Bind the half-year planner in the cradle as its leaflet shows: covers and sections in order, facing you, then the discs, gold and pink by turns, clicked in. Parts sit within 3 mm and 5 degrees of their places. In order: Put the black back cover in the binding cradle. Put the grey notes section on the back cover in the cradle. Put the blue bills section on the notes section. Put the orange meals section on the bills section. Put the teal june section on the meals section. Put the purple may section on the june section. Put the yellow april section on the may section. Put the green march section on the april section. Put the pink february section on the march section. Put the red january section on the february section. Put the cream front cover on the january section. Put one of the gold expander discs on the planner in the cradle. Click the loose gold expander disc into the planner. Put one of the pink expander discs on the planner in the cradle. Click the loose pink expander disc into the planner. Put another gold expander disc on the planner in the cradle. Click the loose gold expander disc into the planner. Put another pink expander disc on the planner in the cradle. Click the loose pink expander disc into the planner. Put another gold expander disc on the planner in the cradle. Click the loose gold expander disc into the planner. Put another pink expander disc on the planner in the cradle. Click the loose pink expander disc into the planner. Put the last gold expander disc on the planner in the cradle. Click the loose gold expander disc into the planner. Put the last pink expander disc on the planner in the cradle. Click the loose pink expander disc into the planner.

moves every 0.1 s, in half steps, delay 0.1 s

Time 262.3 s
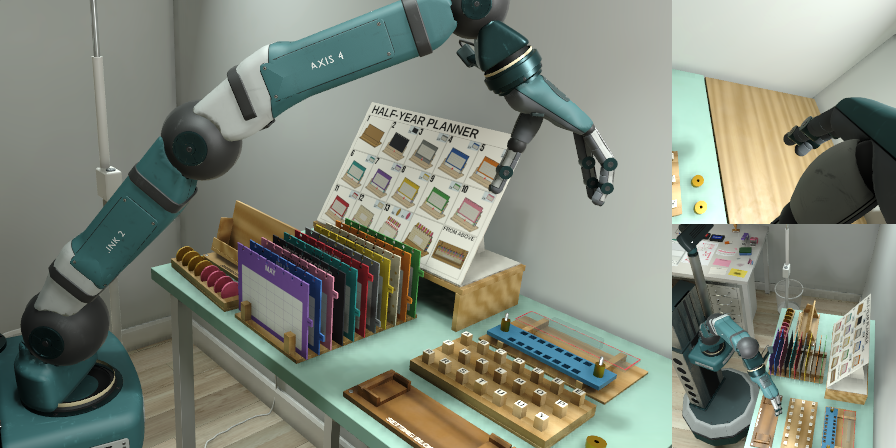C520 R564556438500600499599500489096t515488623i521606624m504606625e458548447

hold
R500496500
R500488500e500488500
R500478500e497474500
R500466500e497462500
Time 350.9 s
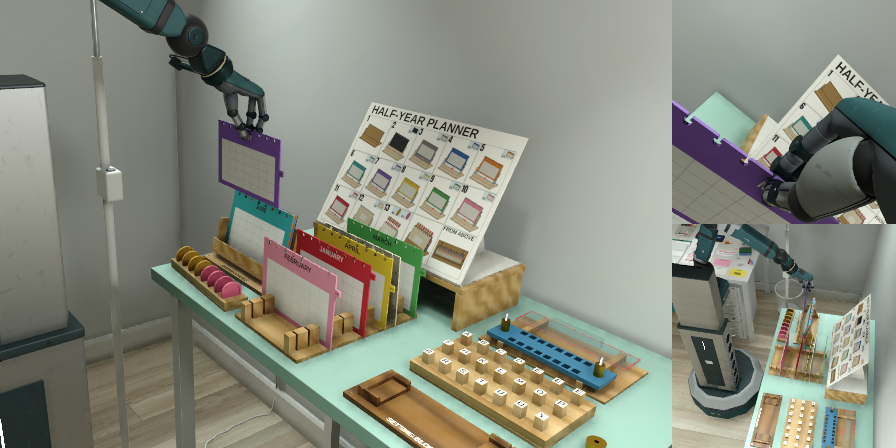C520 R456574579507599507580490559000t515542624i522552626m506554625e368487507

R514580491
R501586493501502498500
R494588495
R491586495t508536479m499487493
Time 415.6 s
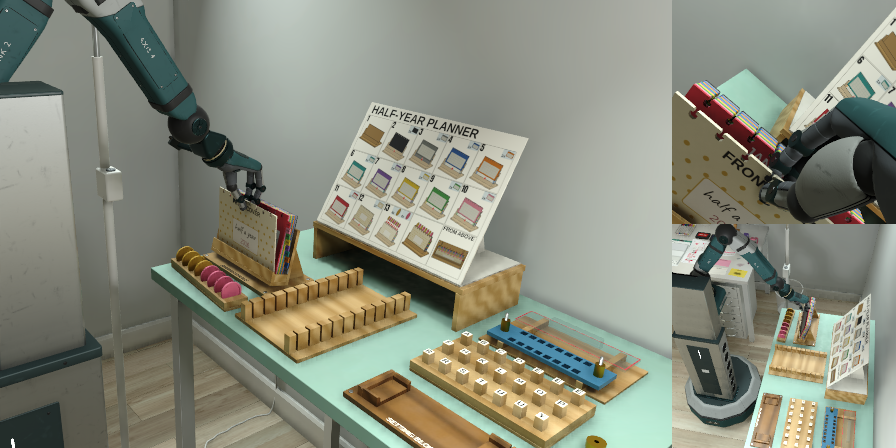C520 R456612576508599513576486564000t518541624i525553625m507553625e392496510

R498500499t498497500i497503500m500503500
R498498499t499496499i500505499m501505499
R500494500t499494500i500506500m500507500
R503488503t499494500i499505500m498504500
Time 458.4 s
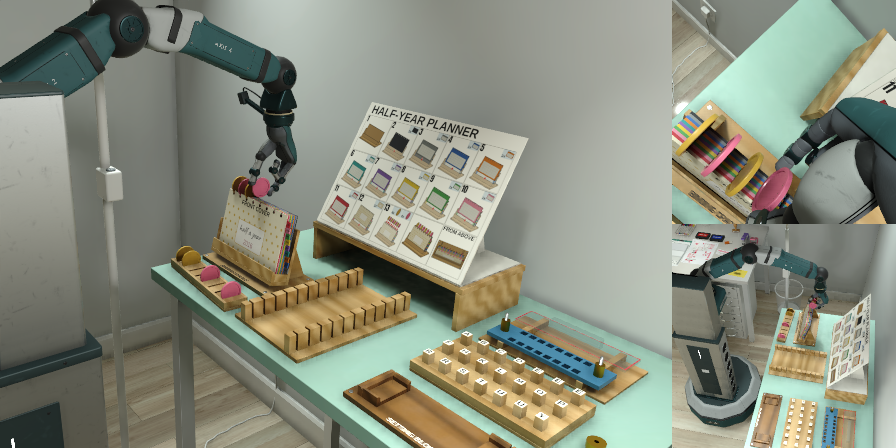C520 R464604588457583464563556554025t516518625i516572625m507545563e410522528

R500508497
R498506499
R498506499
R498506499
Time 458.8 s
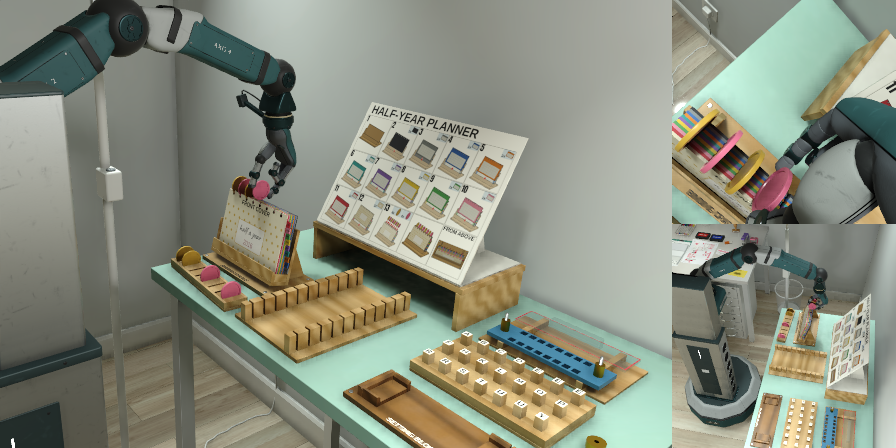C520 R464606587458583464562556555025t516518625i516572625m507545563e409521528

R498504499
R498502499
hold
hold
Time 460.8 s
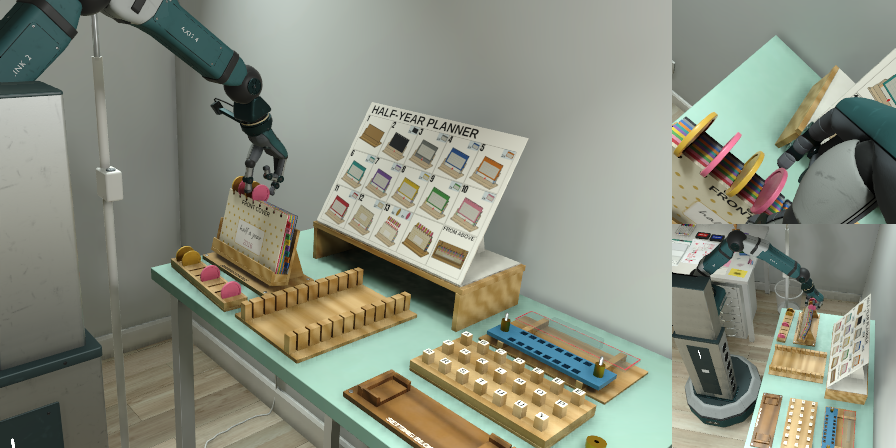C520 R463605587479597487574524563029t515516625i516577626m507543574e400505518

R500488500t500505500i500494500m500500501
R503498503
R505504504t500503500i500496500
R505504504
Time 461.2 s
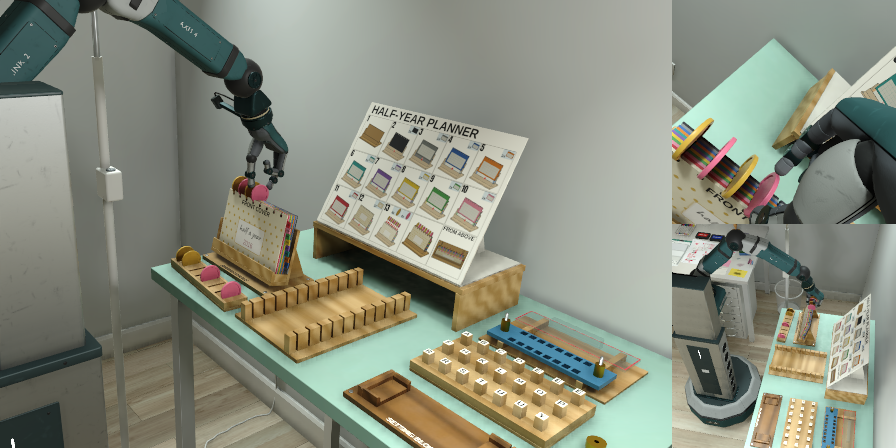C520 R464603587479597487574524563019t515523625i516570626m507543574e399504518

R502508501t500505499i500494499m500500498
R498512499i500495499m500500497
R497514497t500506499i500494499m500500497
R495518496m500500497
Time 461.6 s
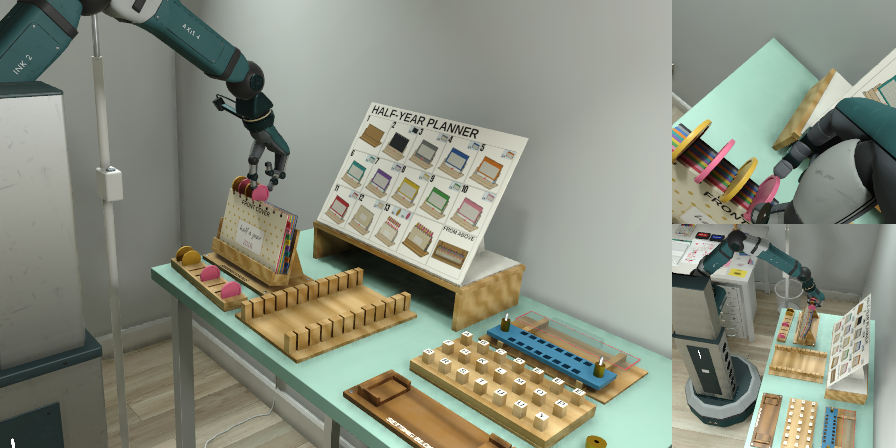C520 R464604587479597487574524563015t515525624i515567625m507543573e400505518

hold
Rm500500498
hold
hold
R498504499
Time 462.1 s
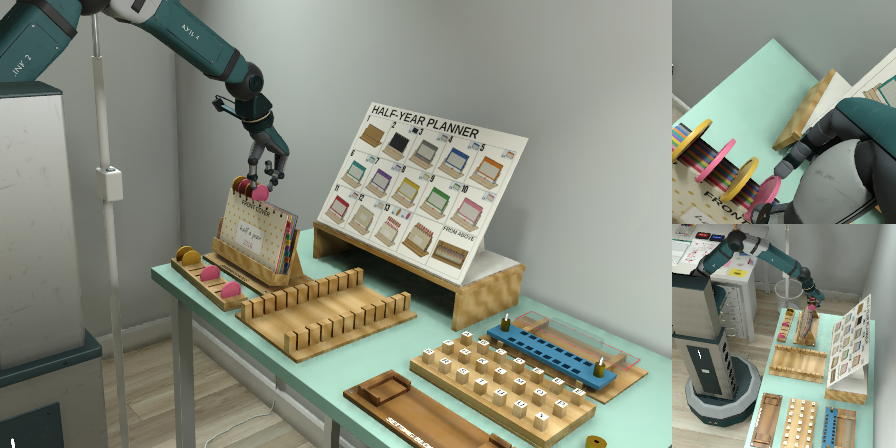C520 R464604587480597488574523563016t515525624i515567625m507543570e400505518

R502490501t500505499i501496499
R503478503t500501500i500499500
R501466498501500498500t500498500i500502500
R490466472504500495500t500490501i499511501m500500501
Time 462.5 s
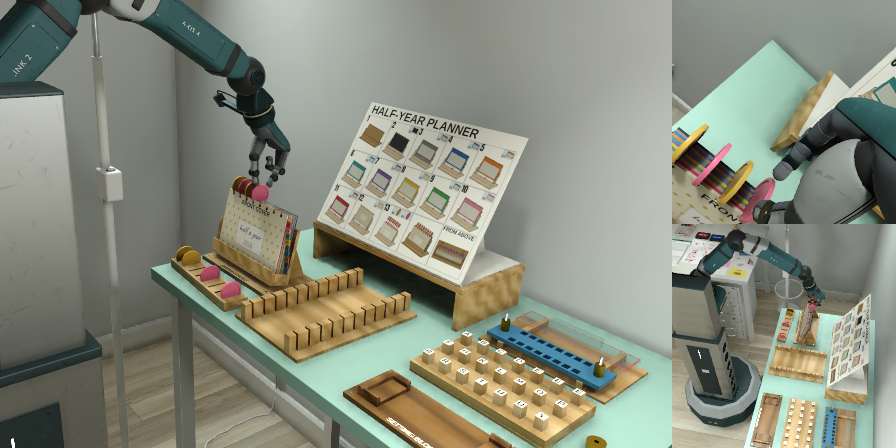C520 R464602588479597487574524563012t515527624i516565625m507543569e399505518

R478474443507502492500t500486500i500515500m500500502
R466484417508502488500
R461498405510502485500t500493500i500507500m499500504
R463526409509504487500
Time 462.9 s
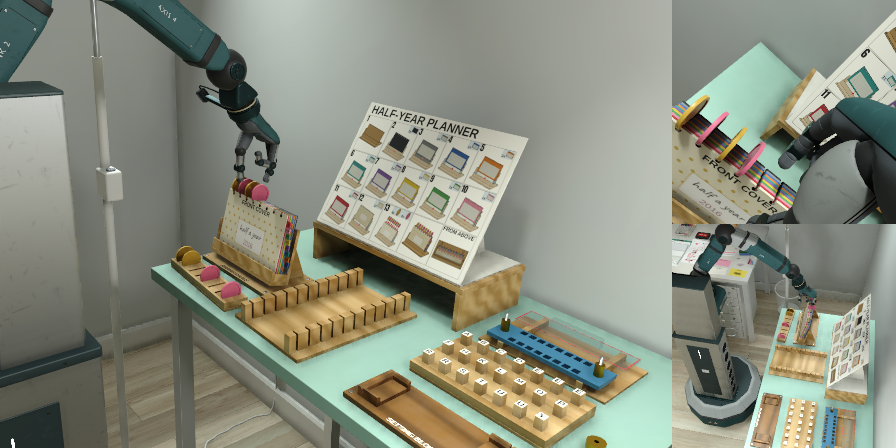C520 R460596577485599491576517563031t515515624i515579625m507543571e392496509

R468556418506504490500
R475580435505504491500
R480594447504502493500
R483600453502502494500
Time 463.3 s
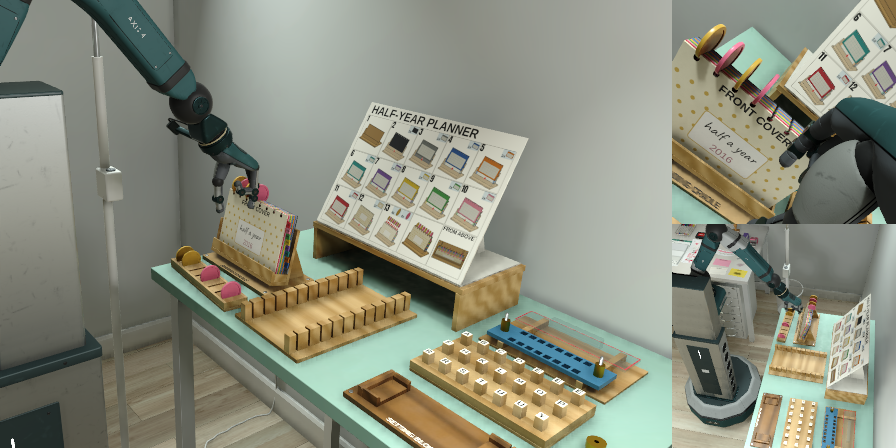C520 R453607560494600498579506561035t515512625i515581625m506543574e387491501

R484596454504502493500
R488574463502502494500
R490548475501502496500
R495524488
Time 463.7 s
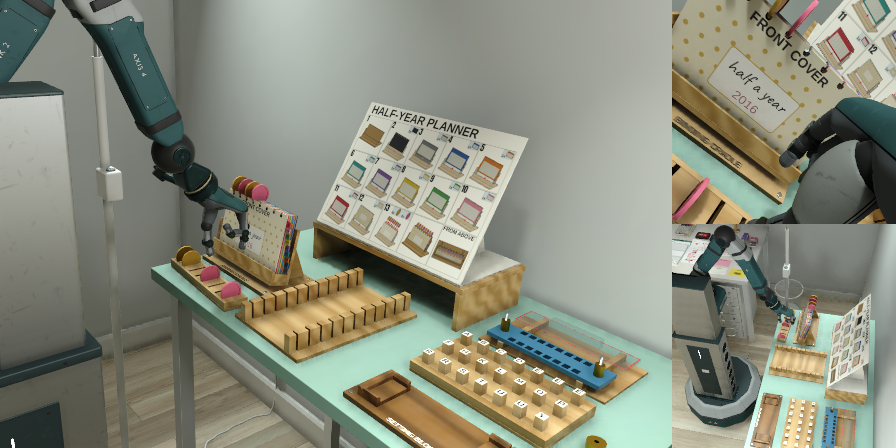C520 R450627551500600500580500560035t515512625i515581625m506543574e395496506

R500508494
hold
hold
B501500500
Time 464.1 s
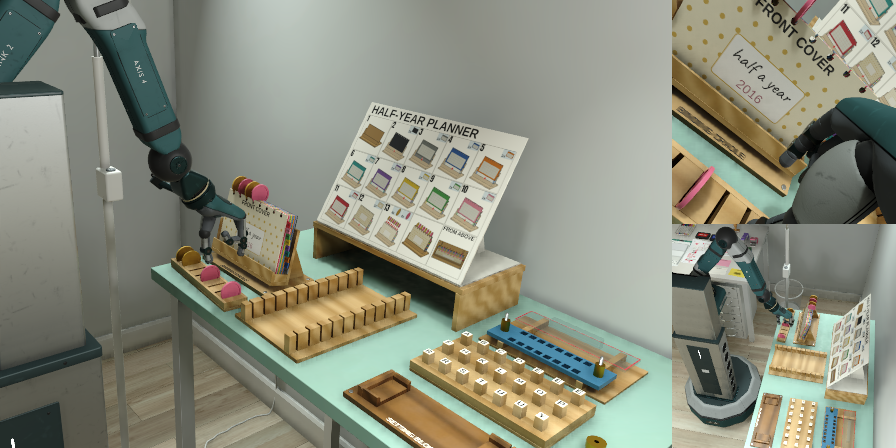C520 R449629550500600500580500559035t515512625i515581625m506543574e397497506

B509500500
B522500500
B537500500
B549500500
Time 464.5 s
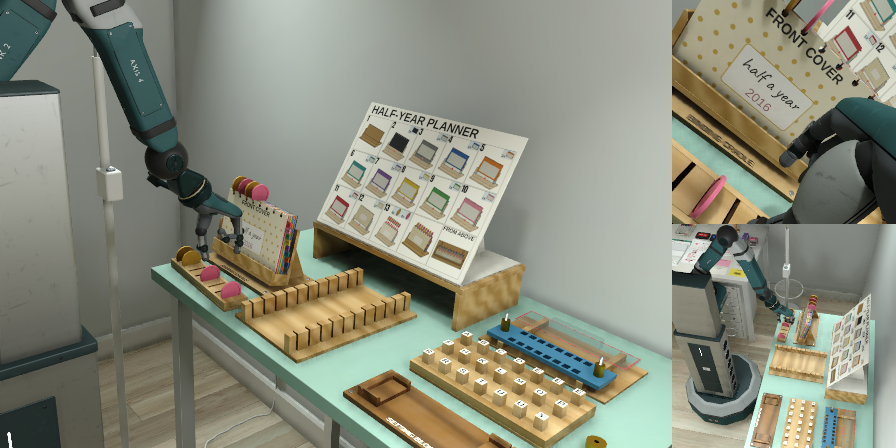C520 R447629553500600500581500559035t515512625i515581625m506543574e394497510

B556500500
B558500500
B553500500
B544500500
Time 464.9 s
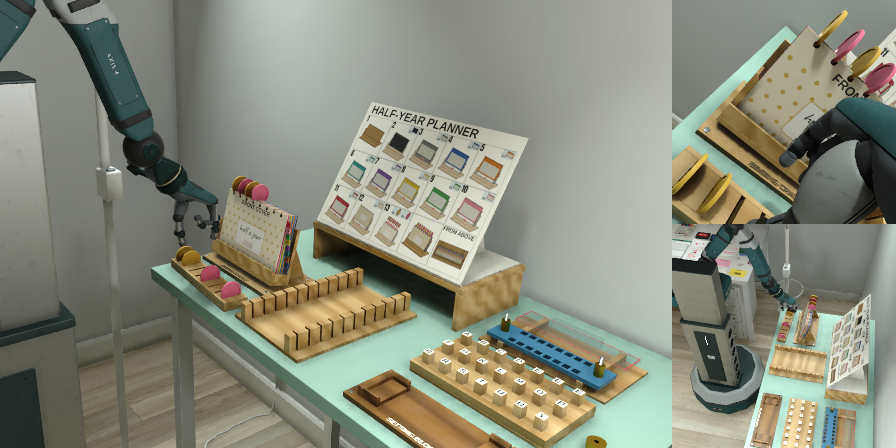C520 R430629573500600500580500559035t515512625i515581625m506543574e380497527

B532500500
B517500500
hold
hold
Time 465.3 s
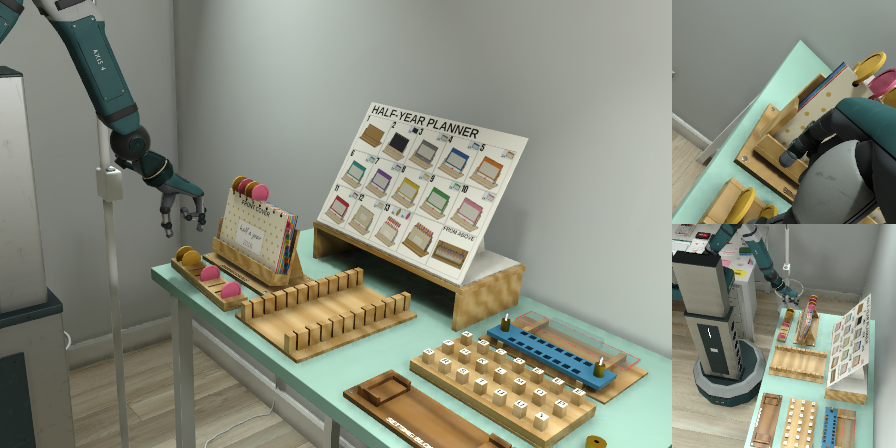C520 R423629582500600500580500559035t515512625i515581625m506543574e371497538

hold
hold
hold
hold
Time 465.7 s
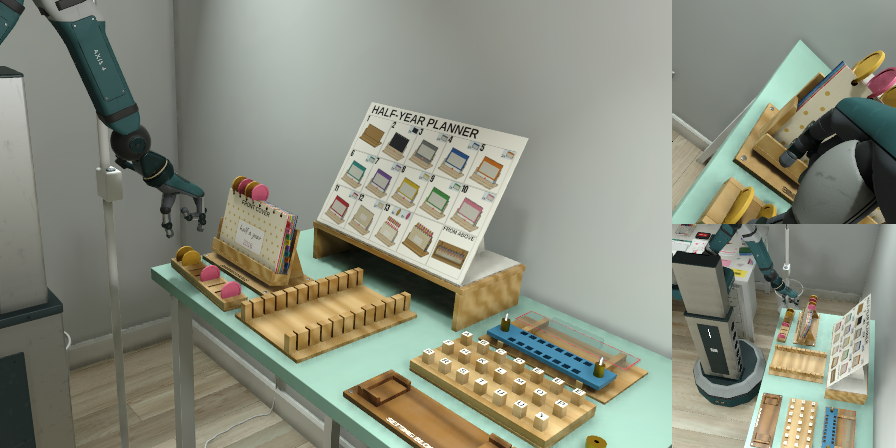C520 R423629582500600500580500559035t515512625i515581625m506543574e371497538

R500524500
R499546502
R499536502
R500512500
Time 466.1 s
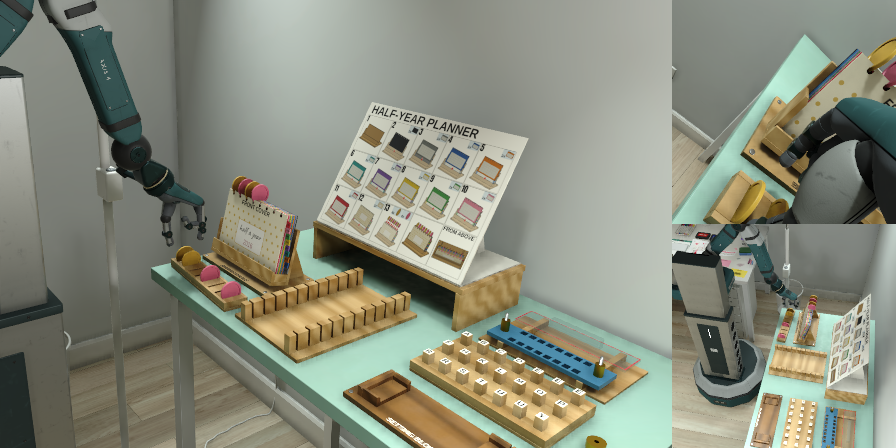C520 R423635582500600500580500559035t515512625i515581625m506543574e374500541

hold
hold
R502518501502502501500
R502534501
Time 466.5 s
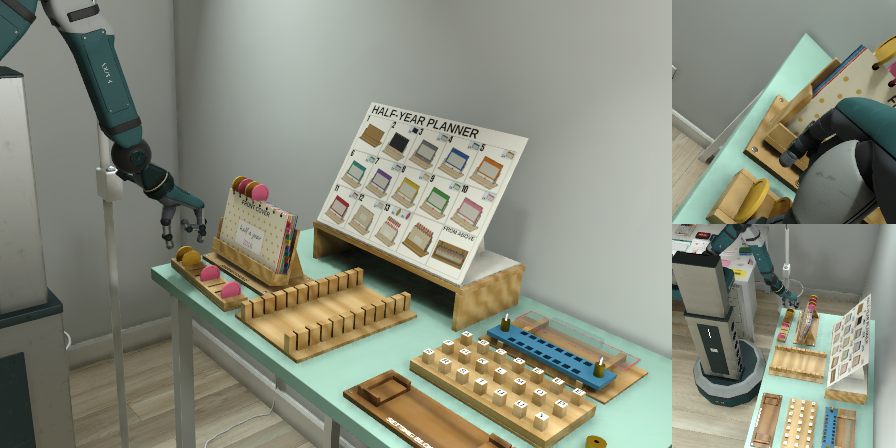C520 R423636581500600500581500559035t515512625i515581625m506543574e375501541

R500534500
R500524500
R500516500
R500510500
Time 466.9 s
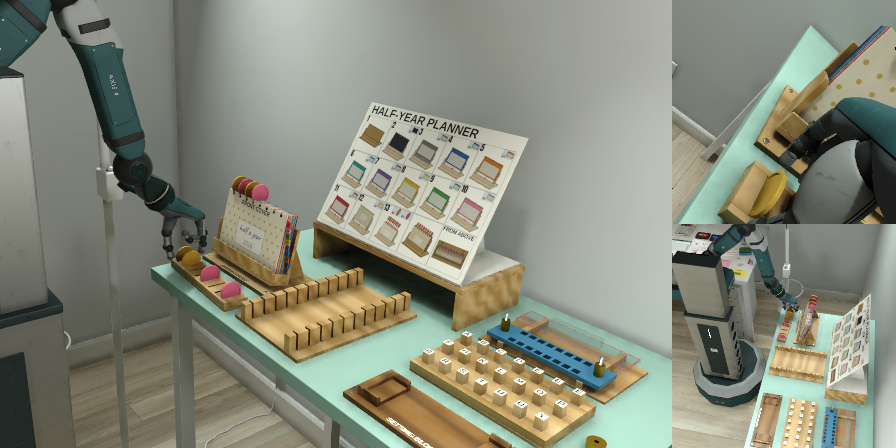C520 R423642582500600501581500559035t515512625i515581625m506543574e379506544

hold
hold
Rt500506500i500495500
hold
Ri500495500
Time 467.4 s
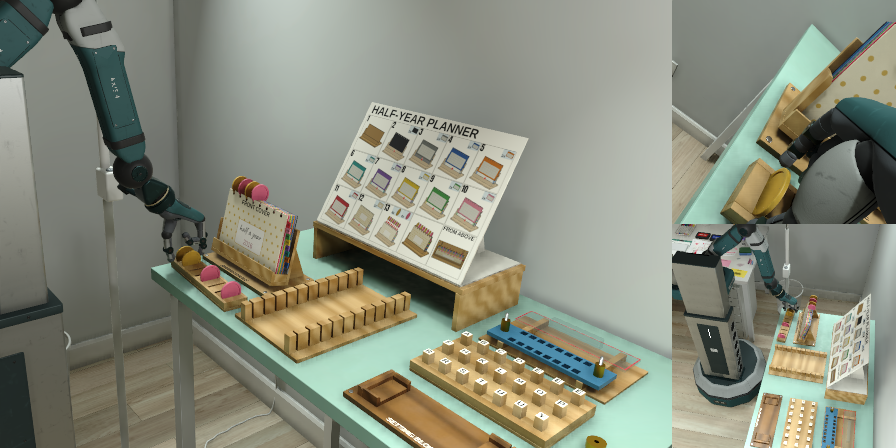C520 R423643582500600501581500559034t515513625i515580625m506543574e380507545

Rt500504500i500495500
Rt500499500i500495500
Ri500495500
Rt500500499i500499500
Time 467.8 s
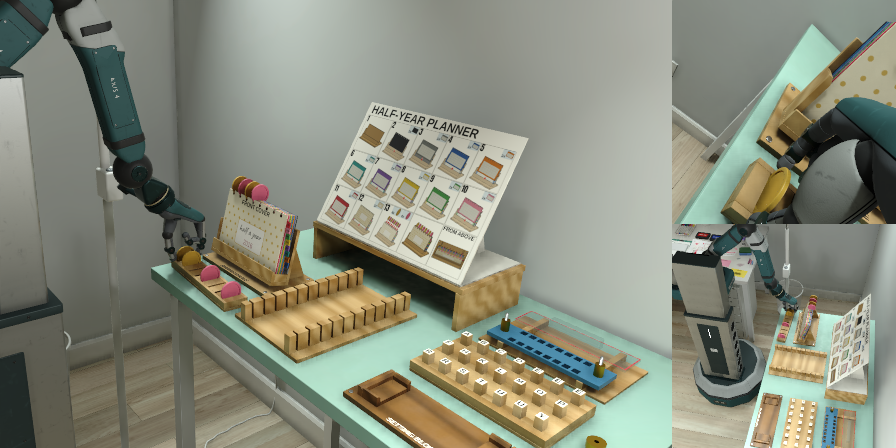C520 R423643582500600501581500559027t515517625i515574626m506543574e380507545

Rt500505499i500496499
Rt501510499i501492499m500500497
Rt500512499i501489498
Rm500500497
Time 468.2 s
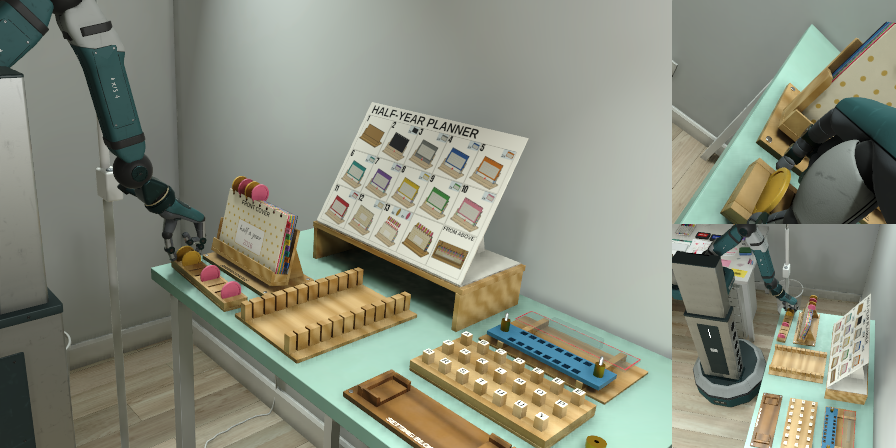C520 R423643582500600501581500559025t515518624i515573625m506543573e380507545

R500496500t500511499i501489498m500500497
R500490500m500500497
R500484500t501511498m500500497
R498480499m500500497
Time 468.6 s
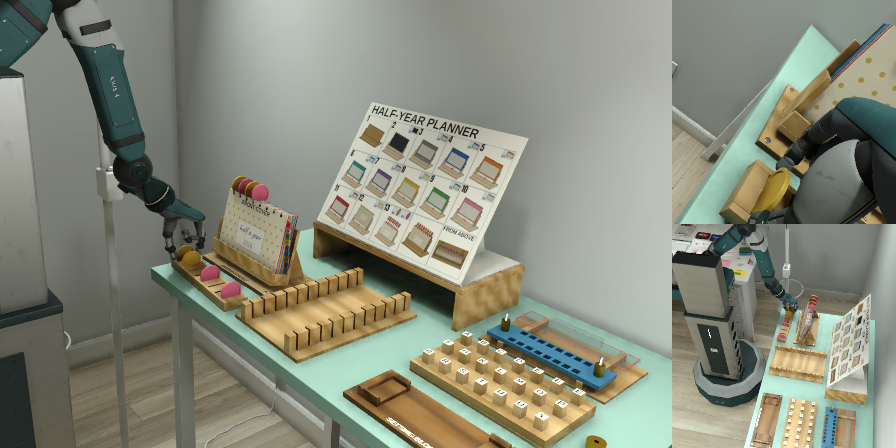C520 R423642582500600501581500559024t515518625i515572625m506543569e379506544

R498474499
R500466500m501500497
R500460500
R500462500
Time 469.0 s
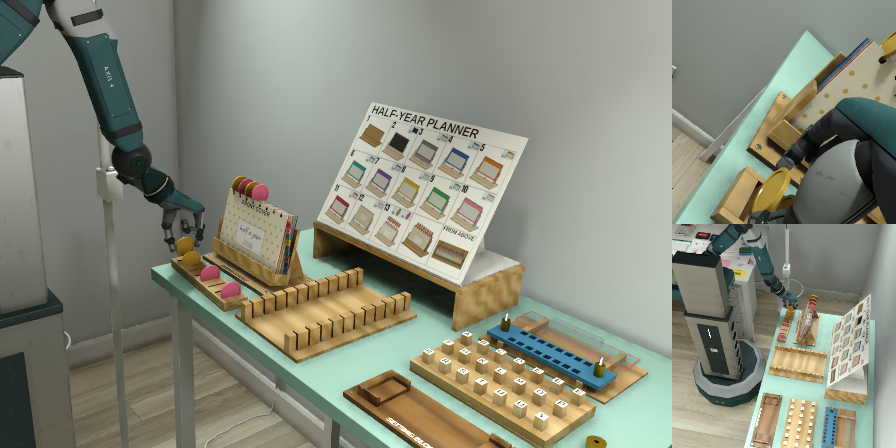C520 R423636582500600501581500559024t515519624i515572625m506543566e376502542

R500476500m500501498
hold
hold
hold
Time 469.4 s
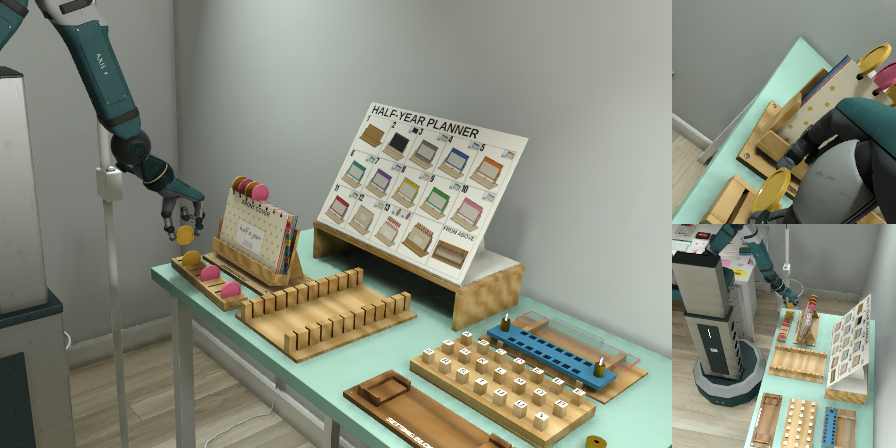C520 R423631582500600501581500559025t515519624i515572625m507544563e372499539

R514472502496500505500
R530442502492500506500
R540420503489500509500
R544412504488500511500
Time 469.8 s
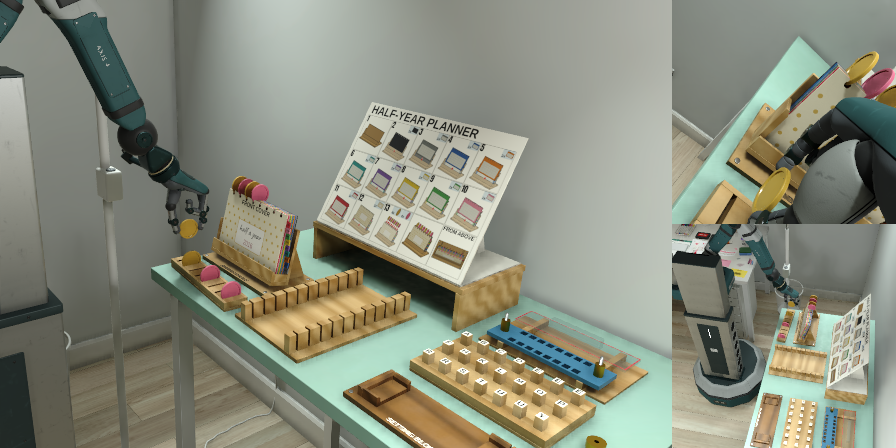C520 R426625582497600498581504558025t515519624i515572625m507544563e369496537

R550406504487500512500
R551406502488500514500
R555410503487500515500
R564420503484500518500
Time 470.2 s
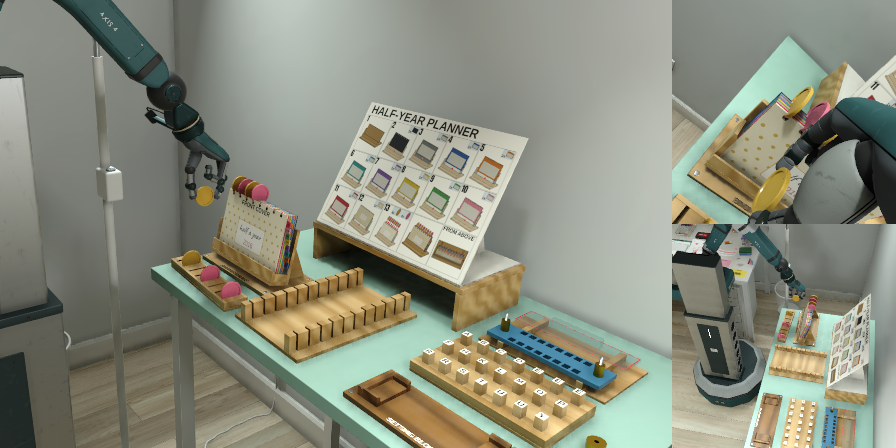C520 R436606582488599489580516558025t515519624i515572625m507544563e365492531

R578450505482498521500
R593478507480496525500
R600496505479496530500
R597506505481496528500
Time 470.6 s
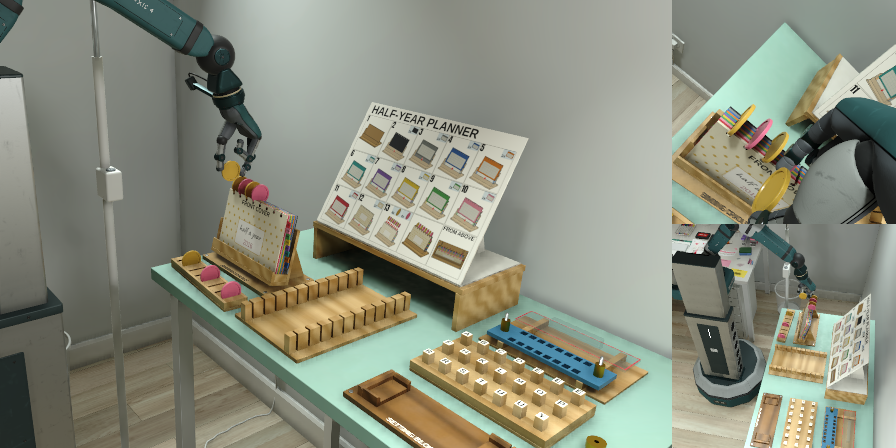C520 R451594583474593476575535555025t515519624i515572625m507544563e376499535

R580528503486496522500
R558550503490496518500
R531550501494498510500
R508536497
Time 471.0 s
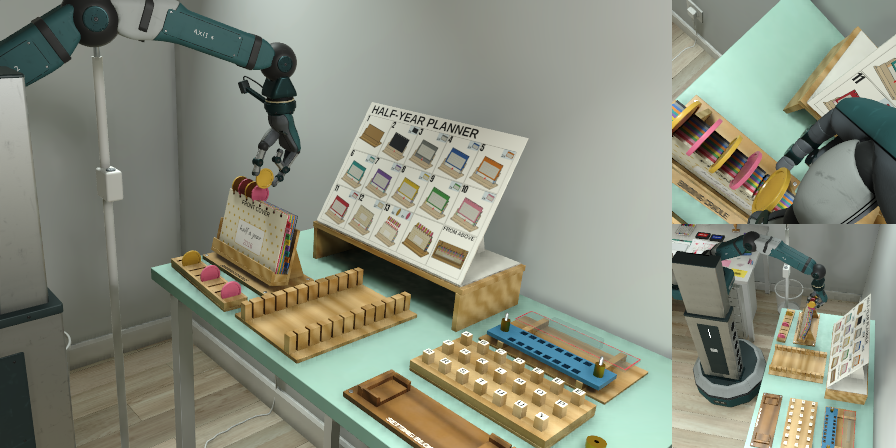C520 R468599583458584465565555552025t515519624i515572625m507544563e396522543

R497516497
hold
hold
R500500500
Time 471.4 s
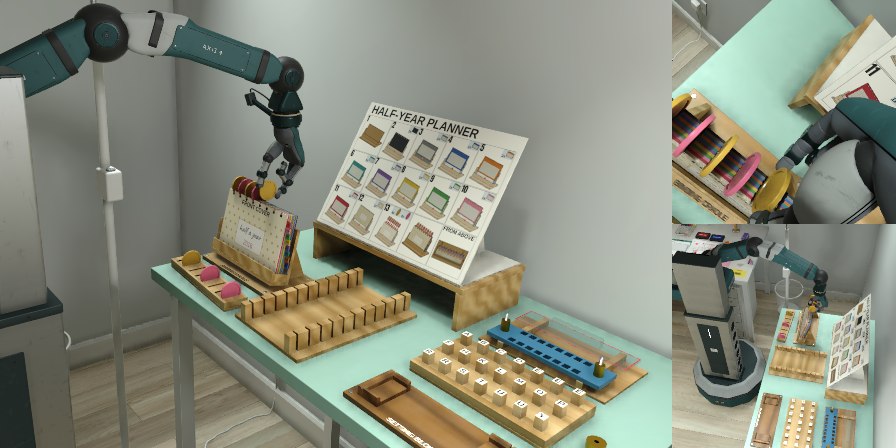C520 R469604583457583464564556552025t515519624i515572625m507544563e398526544

hold
R500502497
R500508497
R498510499
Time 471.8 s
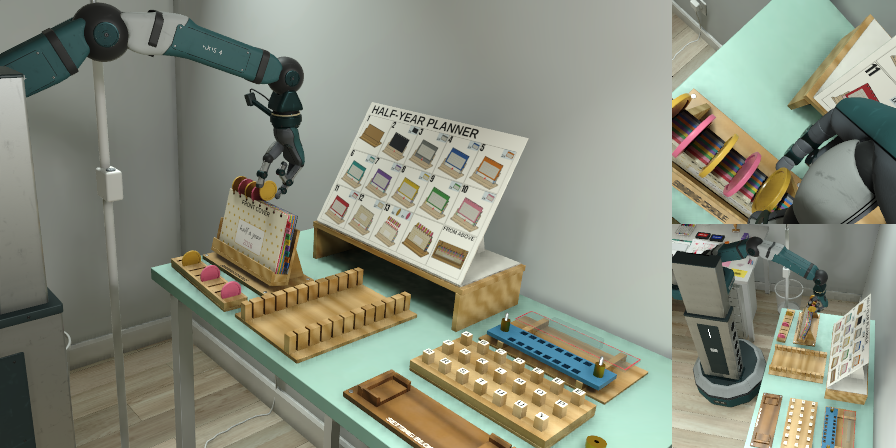C520 R469604583457583464565556552025t515519624i515572625m507544563e398526544

R498508499
R498506499
R498506499
R498504499
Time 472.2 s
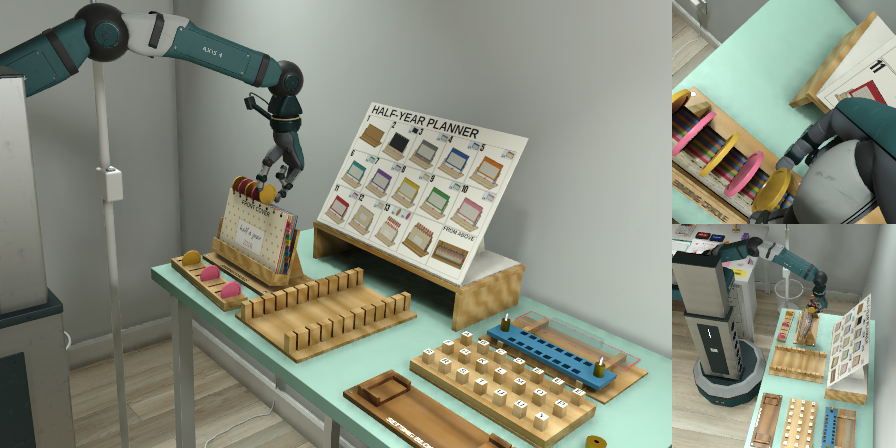C520 R468606582457583464565556552025t515519624i515572625m507544563e398526544

hold
hold
R498504499t501508499i501492499m500501500
R498506499t500503500i500497500m500501500
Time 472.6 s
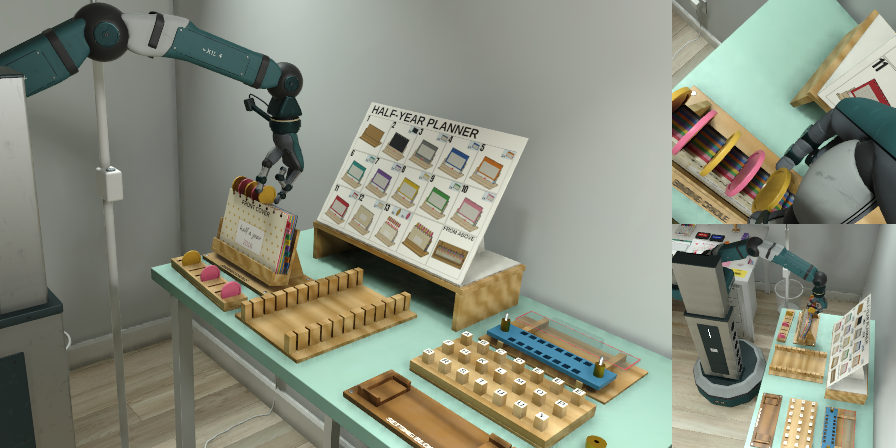C520 R468607582457583464565556552025t515519624i515572625m507544563e398525544

Rt500499500i500501500m500499500
R500502500t500497500i500503500m500499500
Rt500496500i500504500
R500500500503500497500
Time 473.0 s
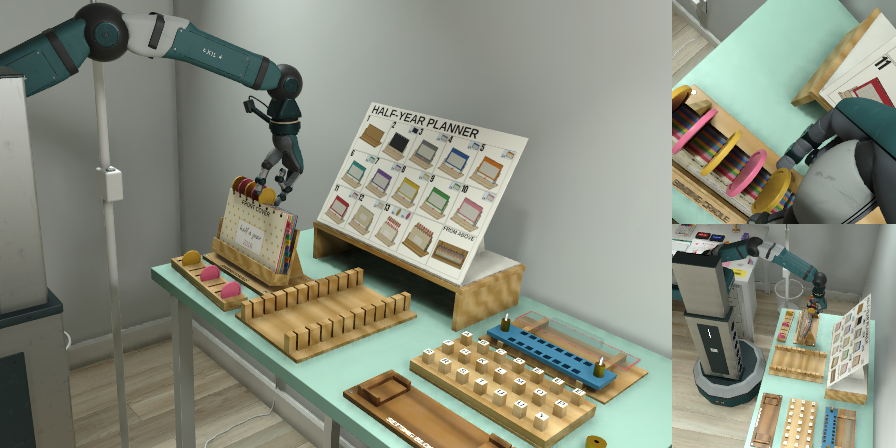C520 R468608582457583464565556552028t515516624i515575626m507544563e398526544

R497498500506498487500t500499500i500503500m500500503
R494496498511496478500m500500506
R493494496514494472500m500499508
R494496498514494469500m500500506
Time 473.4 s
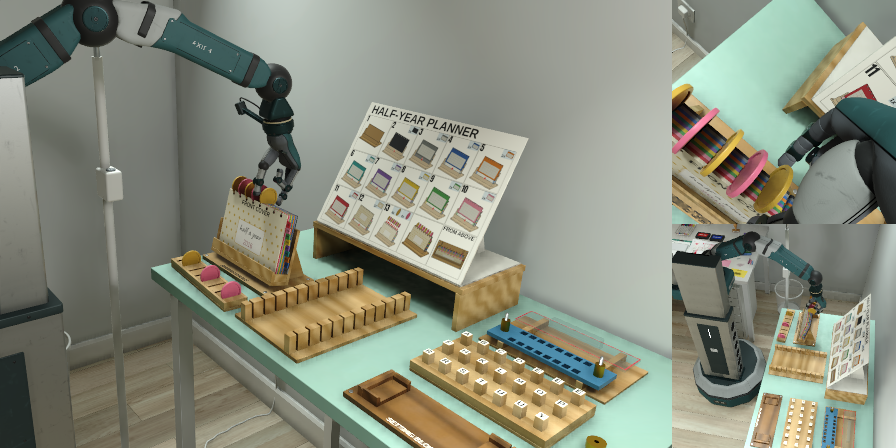C520 R468608582467589468569546556031t515515624i515578626m507544567e394519542

R494496498514494469500m499500505
R494494498512494474500
R496488499507498483500m500500502
R497484500t500506500i500493500m500500501
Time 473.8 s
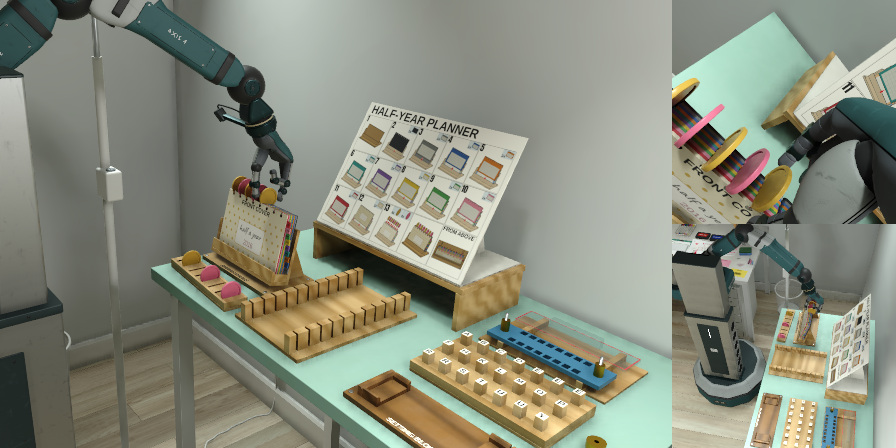C520 R467607582487596476574525562031t515515624i515579626m506543573e386508538

R498482499t500502500i500497500
R498482499t501507499i501492499m500500499
R502488501t500505500i500493500m500500501
R505496504t500504500i500494500
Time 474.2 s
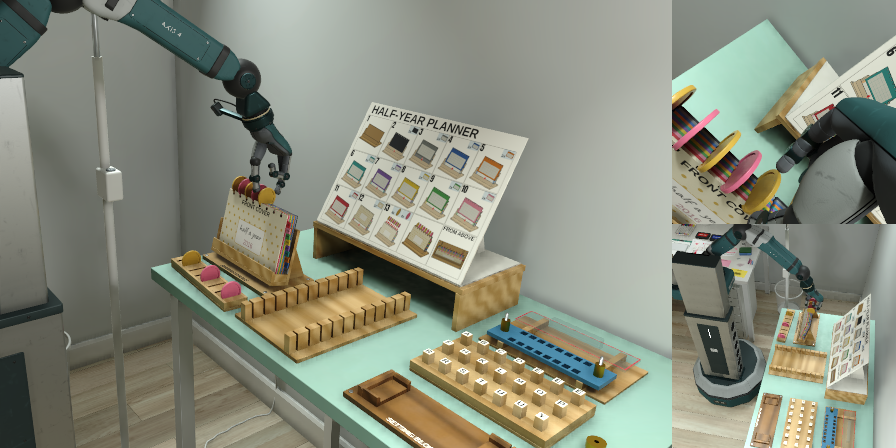C520 R467603582489597477575524562023t515520624i515572625m506543573e384506537

R505502504t500503500i500496500m500500501
R503504503500500500500t500504500
R502508501
R500512500i500495499
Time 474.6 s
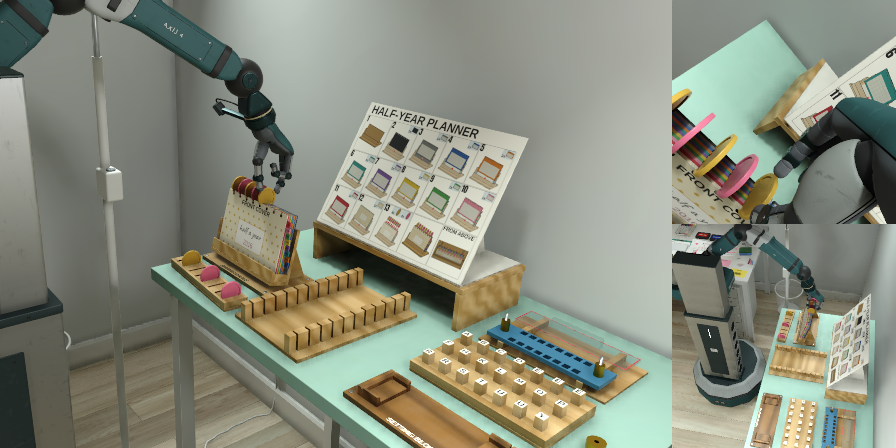C520 R468603582489597477575524562016t515524624i515568625m506543574e385506537

R497516497t500504499i500492498m500500498
R497518497t501505499i501493499m500500497
R497516497m500500497
Ri501495499m500500497
Rt501507499
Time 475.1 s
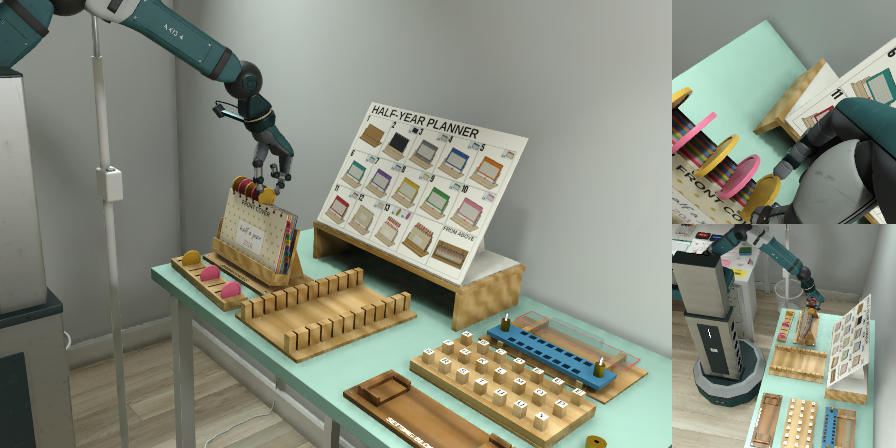C520 R468604583489597477575523562017t515523624i516566625m506543571e385507537

hold
R497514497
R498504499
R502490501t501505499i500496499m500500499
R503476503t500501500i500499500m500500499
R500464500t500498500i500502500m500500501
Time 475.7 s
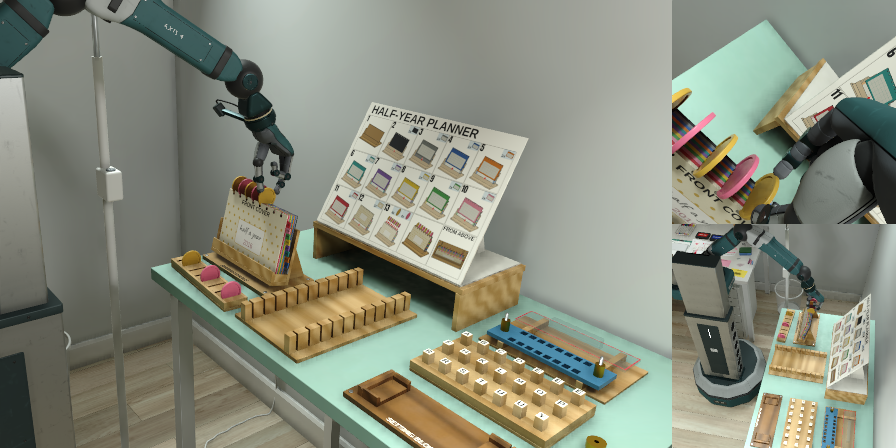C520 R468604583489597477575524562016t515524624i515566625m506543570e385507537

R483460485501500498500t500489501i500512501m500500502
R464462465501502496500t500487501i500515501
R443468447502504494500t500490500i500512500m500500502
R431480436502504494500i500507500m500500503
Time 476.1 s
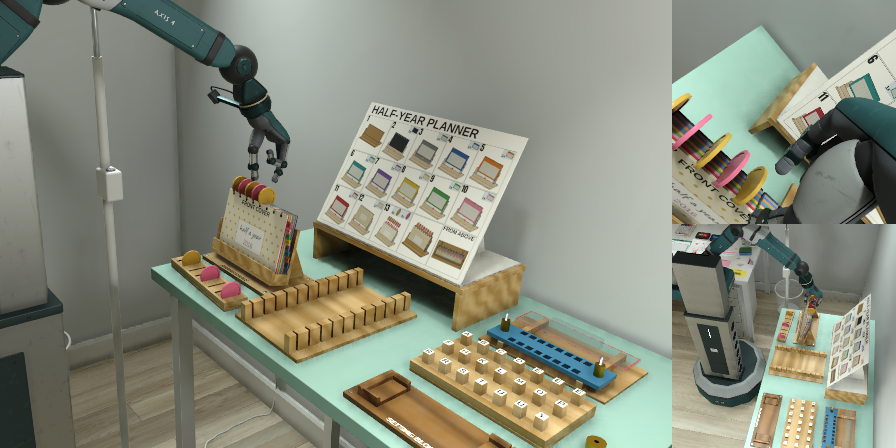C520 R465596579490597477575522562026t515517625i515574625m506543571e379501534

R432514441502504494500
R446548450501504496500
R461576460500502497500
R470590471500502497500m500500501
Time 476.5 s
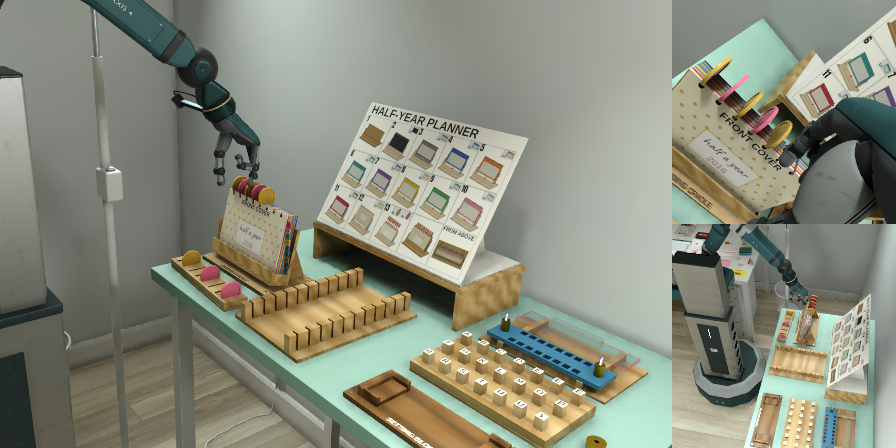C520 R451598567494598480578517560035t515513624i515581625m506543573e368492527

R473598476
R476598476500502497500
R476598476501502496500
R476592476
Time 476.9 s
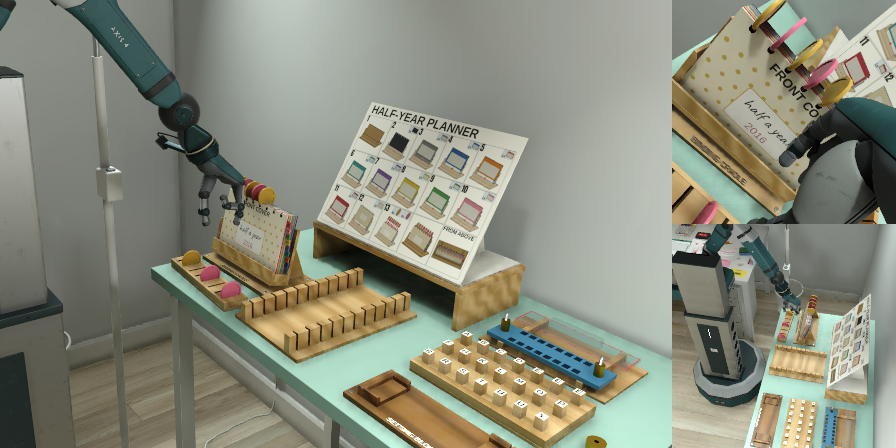C520 R445618562496598480579516559035t515512624i515581625m506543574e374496528

R479572482501502498500
R486546488
R492524493
hold
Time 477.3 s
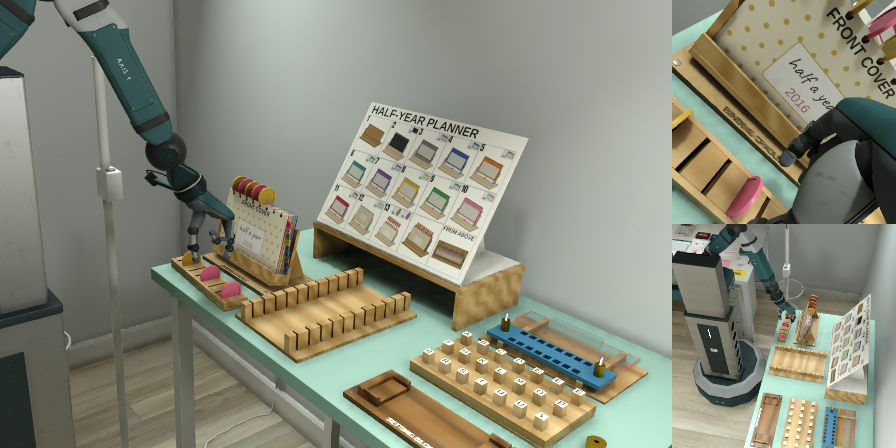C520 R441634558497598481580514558035t515512624i515581625m506543574e381501531

hold
hold
R502516501
R502534501
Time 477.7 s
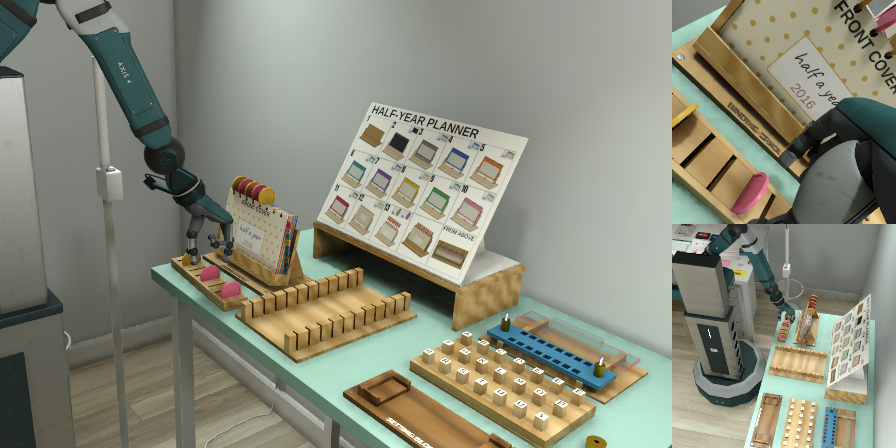C520 R441635558497598481580514558035t515512624i515581625m506543574e382502531

R500536503
R499524502
R498514499
R498510499
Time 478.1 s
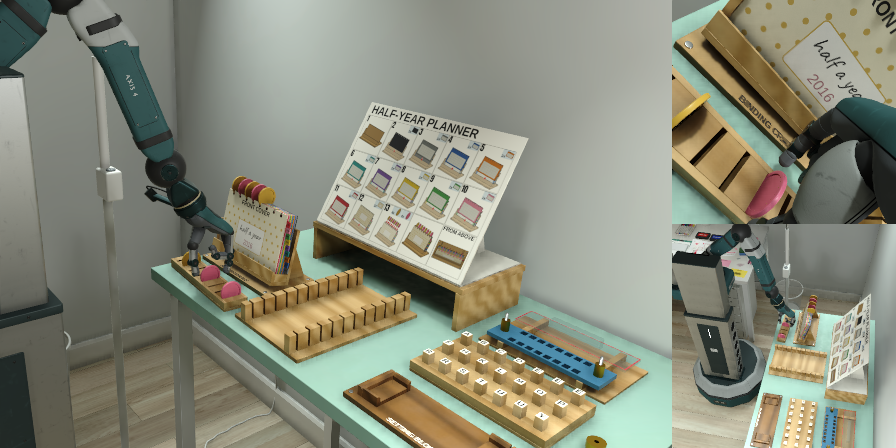C520 R441642558497598481580514558035t515512624i515581625m506543574e386506533

hold
hold
R500500500t500505500i500495500
hold
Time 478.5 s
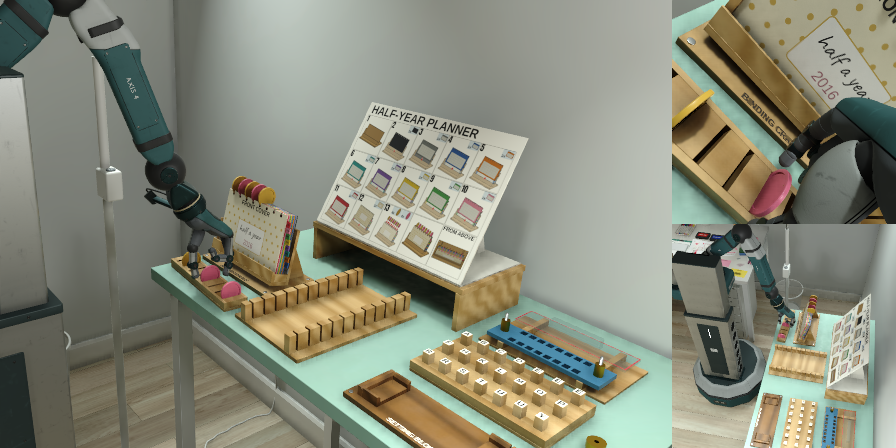C520 R441643558497598481580514558035t515512624i515581625m506543574e387507533

Rt500505500i500495500
Rt500504500i500495500
Rt500504500i500495500
Rt500499500i500495500
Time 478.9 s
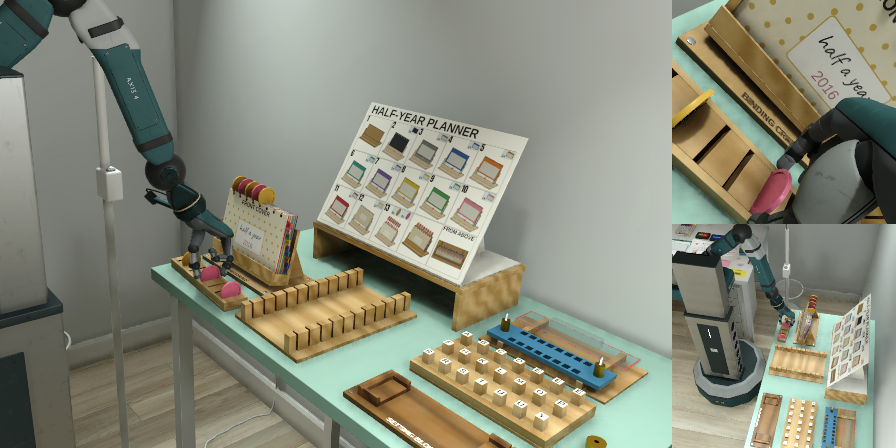C520 R441643558497598481580514558027t515517624i515575626m506543574e387507533

Rt500501500i500499500
Rt500505499i500495499m500500499
Rt501510499i501492498m500500497
Rt501511499i501490498
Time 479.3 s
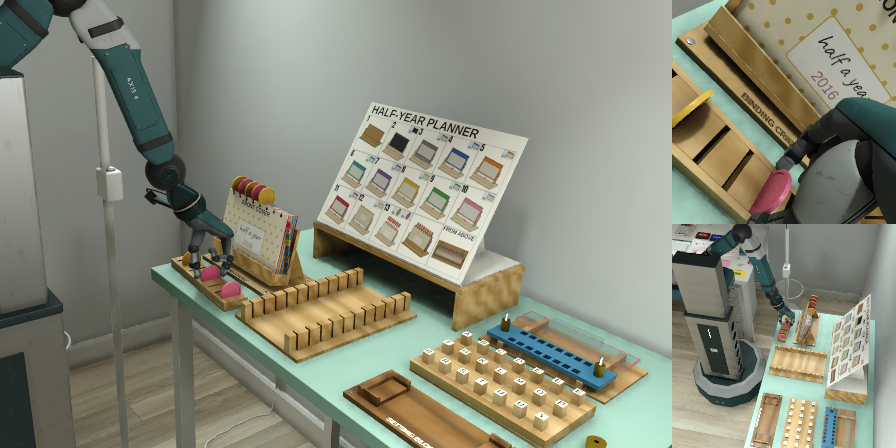C520 R441643558497598481580514558025t515518624i515573625m506543574e387507533

Rm500500497
R500496500t501511498i501490498m500500497
R500490500m500500497
R500484500m500500497
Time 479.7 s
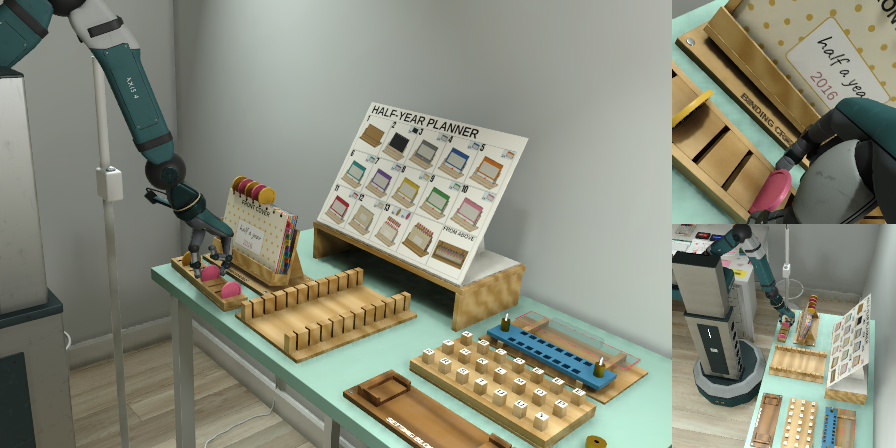C520 R441642558497598481580514558024t515519624i515572625m506543570e387507533

R500480500
R500472500500500500500m500500497
R500466500
R500462500m500500497
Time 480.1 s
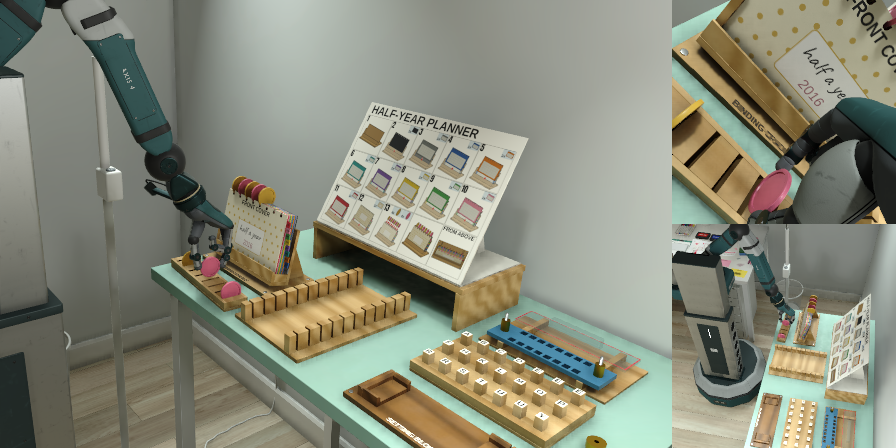C520 R441637558497598481580514558024t515519624i515572625m506543567e384504532

R500462500
R500474500
Rm500501498
hold
